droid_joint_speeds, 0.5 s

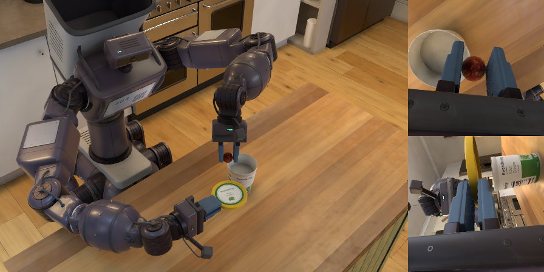R joints 96 61 -45 68 -20 59 12, 861 -157 1081, 10 100 0, 0 0 -100, 9. L joints 138 52 -81 88 -82 72 27, 772 -17 1102, 31 -28 -91, -66 -75 1, 29. Torso joints 97. Camera 1380 -683 1959, -55 52 -66, 67 74 2

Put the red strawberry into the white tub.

[0.00, 0.00, 0.00, 0.00, 0.00, 0.00, 0.00, 0.93, -0.05, 0.07, -0.01, -0.09, 0.07, 0.11, -0.18, 0.71, 0.000]
